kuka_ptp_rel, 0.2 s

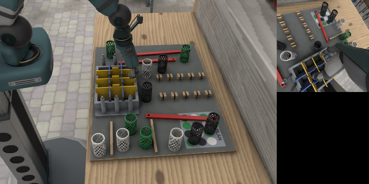R joints 18 13 127 34 62, 444 -83 182, -3 57 -82, 21 -80 -56, 69, tips 15 6 124, 24 90 126, 6 91 125. Torso joints 719. Base. Camera 265 -867 843, 19 67 -71, 97 -26 2

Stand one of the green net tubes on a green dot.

PTP_REL {A1 -2.67, A2 2.49, A3 -3.14, A4 -1.87, A5 -4.76}
GRIP(69.7)
SET_index({index_x -1.0, index_y -1.9, index_z -0.1})
SET_middle({middle_x 0.0, middle_y -2.3, middle_z 0.0})
